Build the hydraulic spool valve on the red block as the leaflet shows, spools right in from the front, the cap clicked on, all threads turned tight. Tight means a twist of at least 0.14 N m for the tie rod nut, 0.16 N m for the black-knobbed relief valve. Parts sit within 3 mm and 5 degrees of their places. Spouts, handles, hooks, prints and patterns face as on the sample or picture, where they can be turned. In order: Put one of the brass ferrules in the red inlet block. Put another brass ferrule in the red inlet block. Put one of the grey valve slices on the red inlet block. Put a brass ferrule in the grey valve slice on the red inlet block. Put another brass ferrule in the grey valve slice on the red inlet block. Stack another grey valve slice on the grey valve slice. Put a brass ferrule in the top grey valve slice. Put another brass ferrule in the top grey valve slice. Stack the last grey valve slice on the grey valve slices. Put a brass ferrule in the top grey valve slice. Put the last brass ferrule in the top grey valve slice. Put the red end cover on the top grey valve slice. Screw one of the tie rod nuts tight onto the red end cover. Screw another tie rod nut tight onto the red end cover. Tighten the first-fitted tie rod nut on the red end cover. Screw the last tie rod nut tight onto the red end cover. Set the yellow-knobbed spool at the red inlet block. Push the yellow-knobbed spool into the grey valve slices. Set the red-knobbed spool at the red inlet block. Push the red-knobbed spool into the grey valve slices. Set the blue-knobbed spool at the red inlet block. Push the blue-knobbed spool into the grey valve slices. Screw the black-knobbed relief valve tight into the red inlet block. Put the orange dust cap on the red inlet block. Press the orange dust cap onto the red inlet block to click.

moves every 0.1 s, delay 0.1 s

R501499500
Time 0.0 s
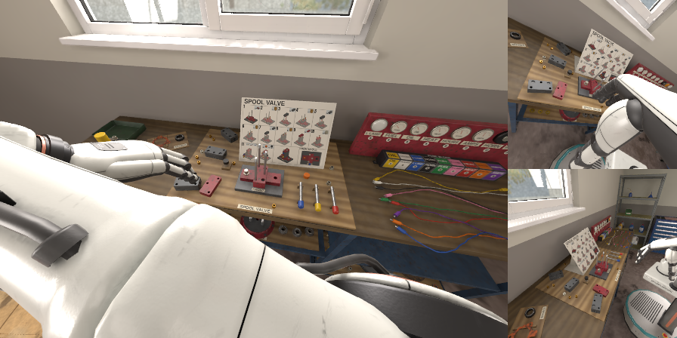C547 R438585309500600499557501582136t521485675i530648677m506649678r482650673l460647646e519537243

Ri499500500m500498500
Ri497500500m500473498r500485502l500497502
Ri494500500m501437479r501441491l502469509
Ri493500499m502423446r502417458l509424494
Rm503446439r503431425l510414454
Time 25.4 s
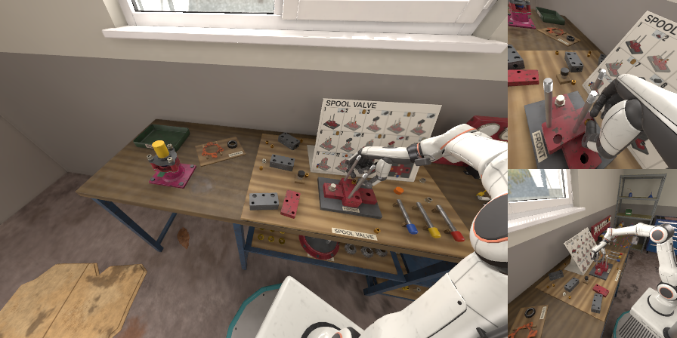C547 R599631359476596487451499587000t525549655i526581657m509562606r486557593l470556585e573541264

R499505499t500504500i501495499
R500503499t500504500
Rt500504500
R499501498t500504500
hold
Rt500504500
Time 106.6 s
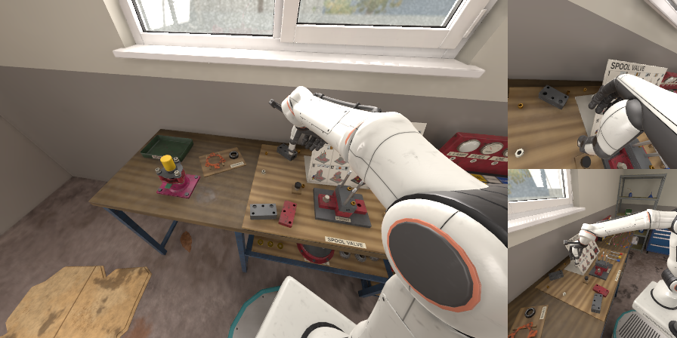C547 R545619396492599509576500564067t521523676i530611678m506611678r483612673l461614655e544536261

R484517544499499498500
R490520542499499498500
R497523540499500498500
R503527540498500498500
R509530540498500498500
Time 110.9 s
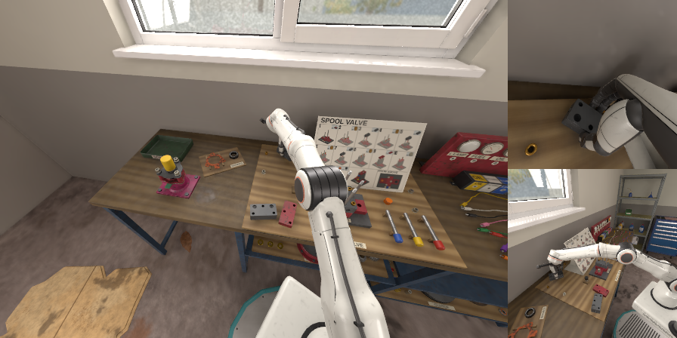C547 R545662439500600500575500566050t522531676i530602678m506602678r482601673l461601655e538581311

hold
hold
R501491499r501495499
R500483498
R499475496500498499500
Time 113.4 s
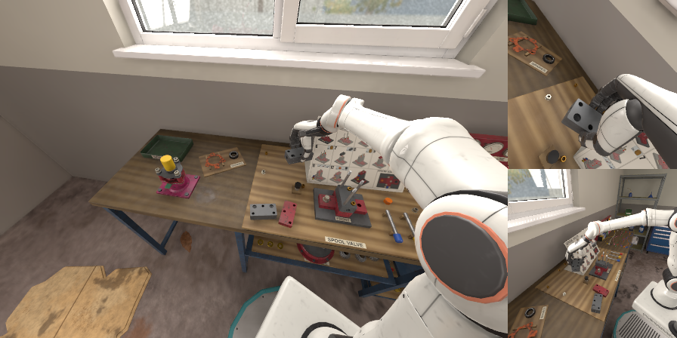C547 R548623389501600501468499595049t523531676i529602678m506602678r483601673l461598655e551535258

R522484474499481501500
R524485475499482501500
R525485476498482501500
R525485477498482501500
R526486477499482501500
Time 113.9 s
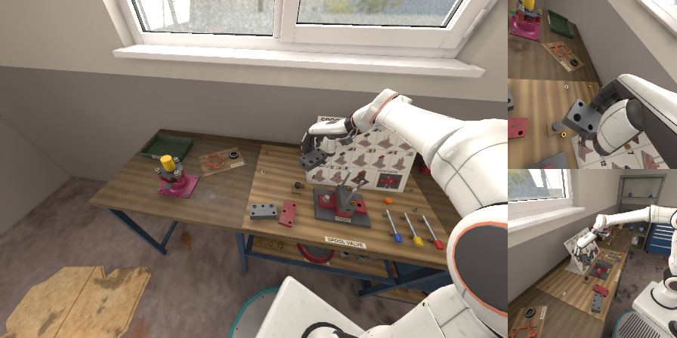C547 R560617376500600502437499578049t523531676i529602678m506602678r483601673l461598655e555535255

R525486476499482501500
R525486476498481501500
R525486477498481501500
R526486477498482500500
R526486476498482500500
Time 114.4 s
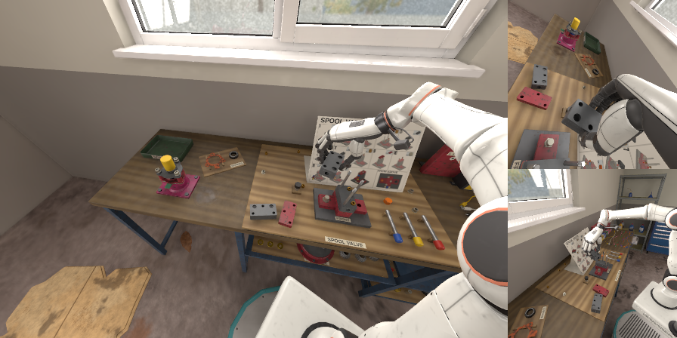C547 R573612364500600502414498552049t522531676i529602678m506602678r483601673l461598655e560536257

R525486476498482501500t499539488
R522487478498484501500
R519488482498486501500
R513493487498490500500
R507498493498494500500
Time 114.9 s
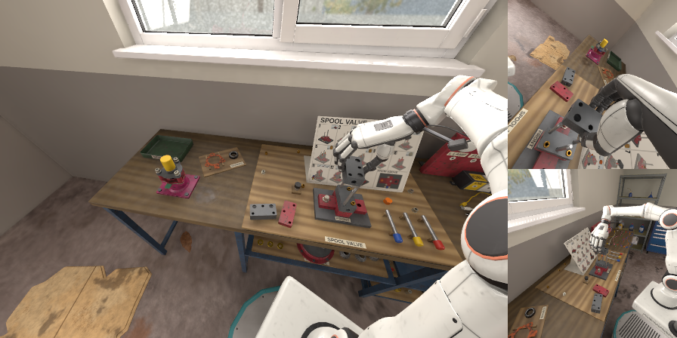C547 R586607352499600502403499522049t522531676i529602678m506602678r483601673l461598655e566538261

R502499496
hold
hold
hold
hold
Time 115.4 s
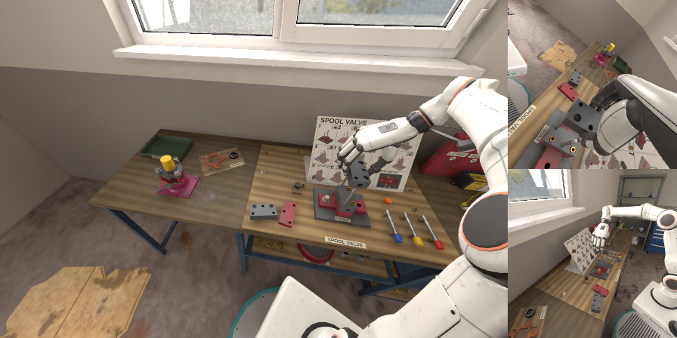C547 R588608351499600500401499517049t522531676i529602678m506602678r482601673l461598655e567539262

hold
hold
hold
R499496498
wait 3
R506498498500499500500
R511502497500498500500
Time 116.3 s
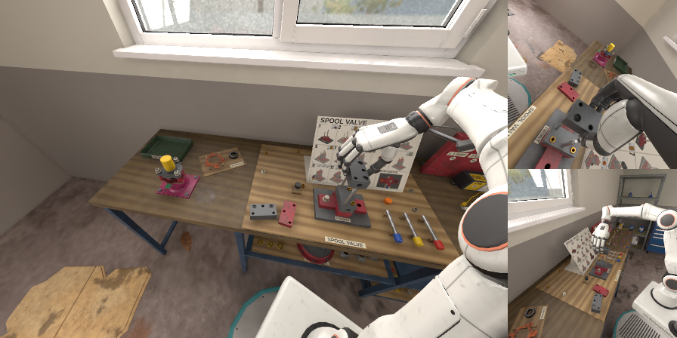C547 R588609351499600500402499517049t522531676i529602678m506602678r482601673l461598655e567539262

R512504496500498501500
R509504496500498501500
R505503498
R502502499
R500501498
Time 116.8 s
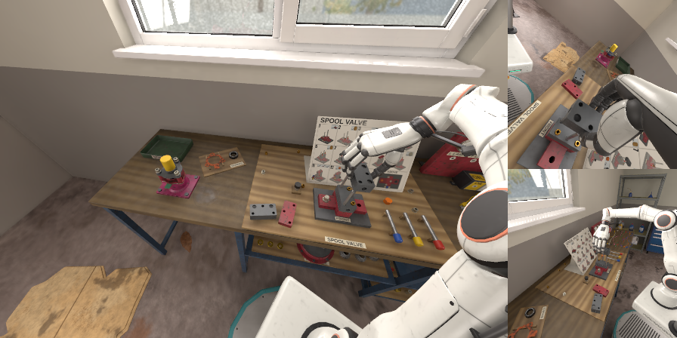C547 R593613350498600500401498514049t522531676i529602678m506602678r482601673l461598655e570541265

R500503498
R499507499
R499511499
R500517498
R500523499t500539488r500496500
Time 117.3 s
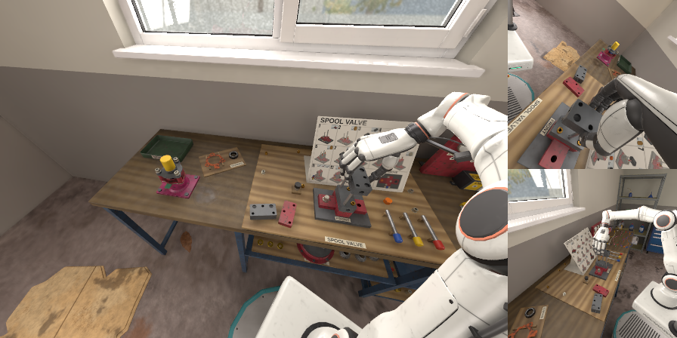C547 R593618350499600500401499514049t522531676i529602678m506601678r483601672l461598655e570541265

R500525499
R499523498
R499520498m500487496r500494499
R499516499
R500510499
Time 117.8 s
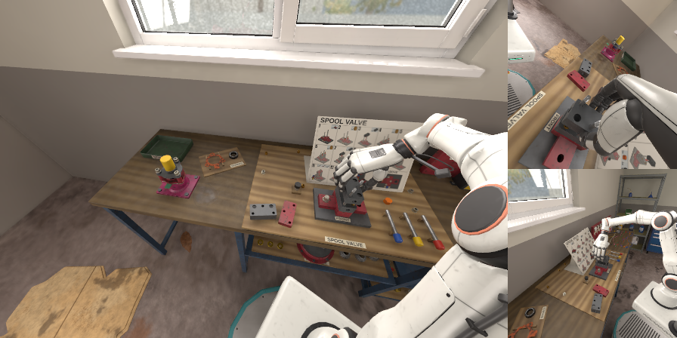C547 R593633350499600500401499514049t522531676i529602678m505602678r482601673l461598655e572542267

R500506498
R500504498
R500505499
R500500499
R500497499
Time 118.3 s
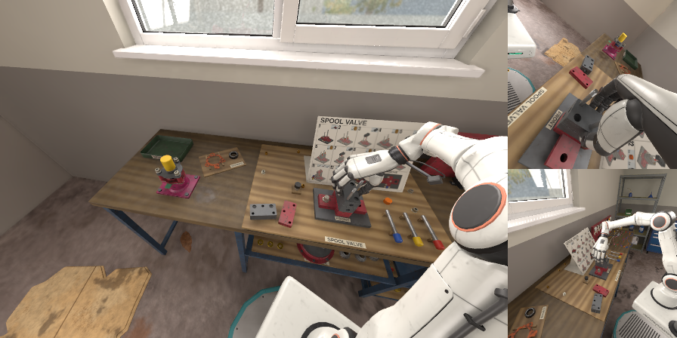C547 R593638350499600500401499514049t522531676i529602678m505601678r482601673l461598655e572543269

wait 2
R500501499t500520496i500488498m501494498r500497500
Rt500501500i500499500m500499500r500499500
Rt500499500i500501500m500501500r500501500l500501500
Rt500499500i500502500m500502500r500502500l500502500
Rt500499500i500502500m500502500r500503500l500503500
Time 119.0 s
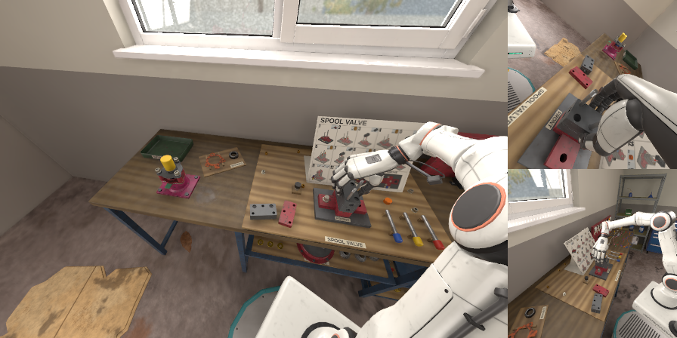C547 R593638350499600500401499514053t522529677i529603678m505603678r482602673l461598655e573543269

Rt500498500i500503500m500503500r500503500l500504500
Rt499492500i500507500m500508500r500508499l500513500
Rm500507500r500508499l500513500
Rt499496500i500503500m500504500r500505499
hold
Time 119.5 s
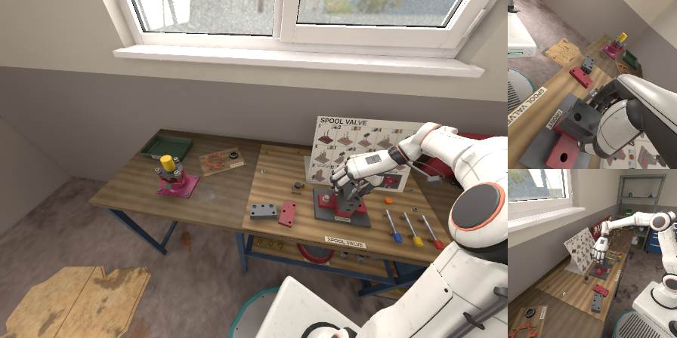C547 R593639350499600500401499514068t521521677i529611678m505611678r482611673l461613655e573543269

R499495499t500501500
R499488499
R500483500
R500481504
R499481513
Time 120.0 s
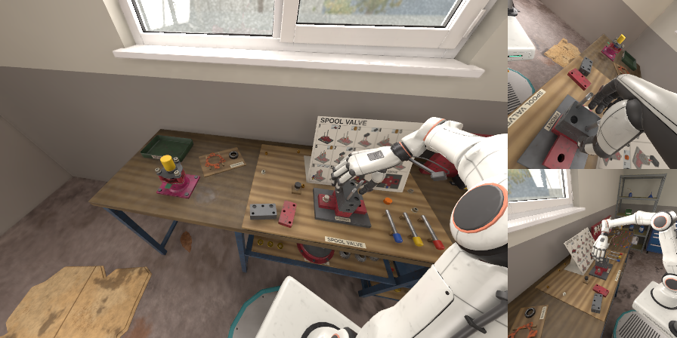C547 R593634350499600500401499514067t521522677i529610678m505611678r482611672l461614655e572543268

R498482524
R495483534
R493485539
R486489538
R477496532
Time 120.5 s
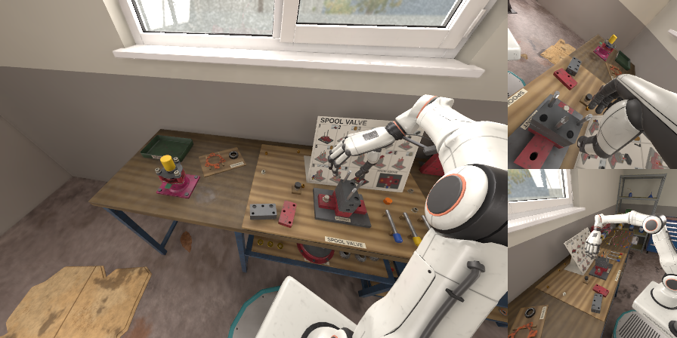C547 R590625367498600499401499514067t521522677i529610678m505611678r482611672l461614655e574548277

R470503520
R468509506
R473510496
R481507495
R489503497
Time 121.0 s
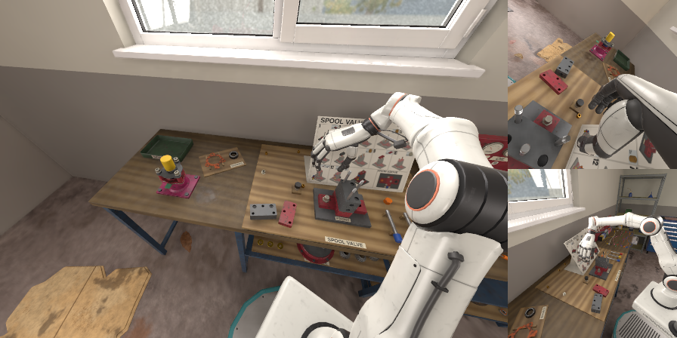C547 R576628373499600499401499514067t521522677i529610678m505611678r482611672l461614655e570550281

hold
hold
hold
Rt500499500i500502500m501498499
Rt500491502i498512502m501484493r501492498l500498500
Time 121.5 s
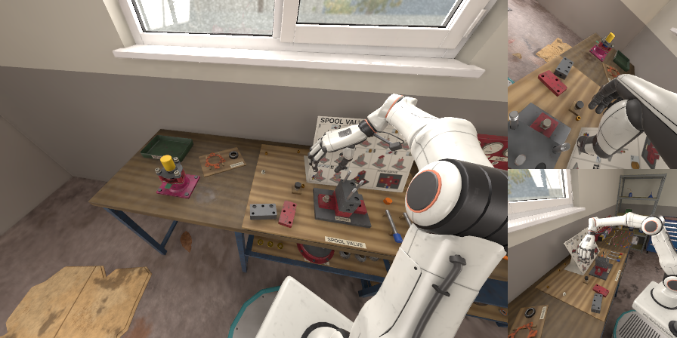C547 R574629373499600500401499514067t521522677i529610678m505611678r482611672l461614655e569548280

Rt500478502i496521502m501463471r502464481l503477496
Rt500470499i493530498m502456445r503449453l508448474
Rt500473497i494525496m503471441r503458434l509446444
Rm502489461r502485448l507471438
R500499498m501497488r501498472l502493463
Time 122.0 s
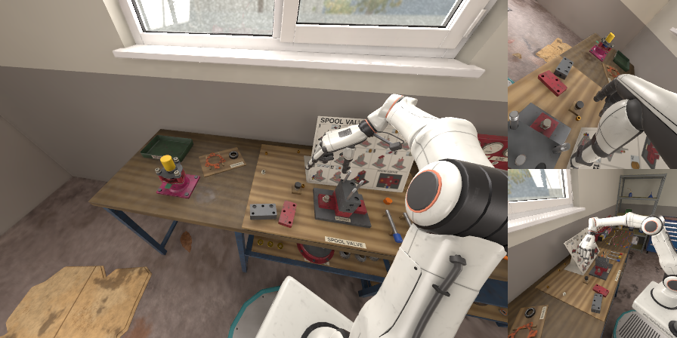C547 R574629373499600500401499514095t521488676i522646677m508562615r485556612l471555612e569548280

Rm500500495l500501485
Rr500500497l500501495
Rr500500497l500501496
hold
hold
hold
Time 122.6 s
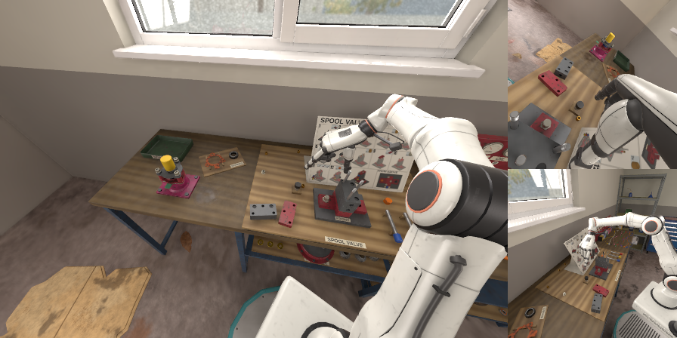C547 R574629373499600500401499514099t521485675i522648676m509562606r486557594l470555585e568548280

hold
R498494500500501500500t501508501i500490502
R495491502499503500500t501513501i500485502
R487496508498507501500t500515501i500485501
R480505512498510501500t500512500i500489500
R476510514498511501500t500512500i500489500
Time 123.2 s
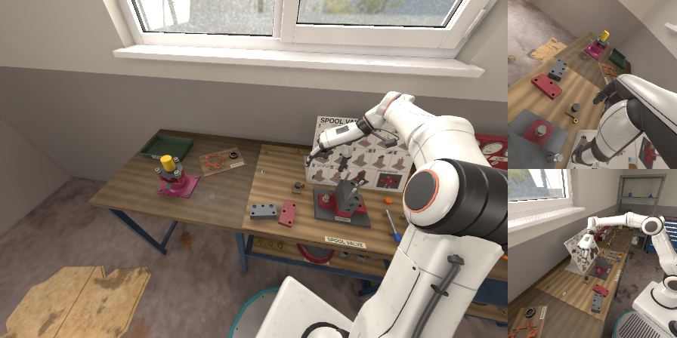C547 R570627376498600497402498522076t522500677i522631678m509562606r486557594l470555585e568548280

R475509514498512501500t500513500i500489500
R475509515498513501500t500512500i500489500
R476509515498513501500t500511500i500489497
R477510515499512502500t500509496i500489490
R478509516499513502500t500509491i501488482
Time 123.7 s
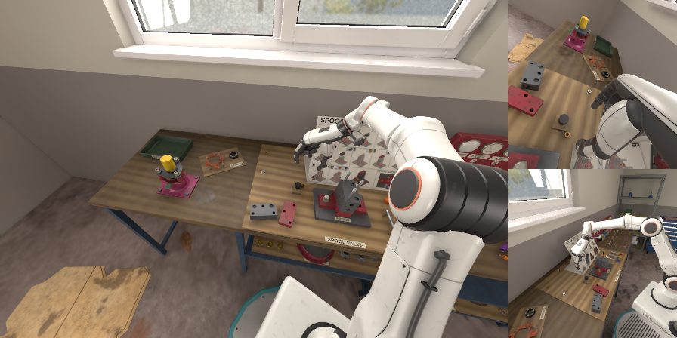C547 R557633384495600492410499543048t522518677i522613676m509562606r486557594l470555585e564549282

R479509517499513502500t501510483i502489482
R479509518499512502500i502490489
R480510519499512502500t500503491i501490496
R481510519499513502500t501506493i501494499
R481509520499513502500t501511496i500495500
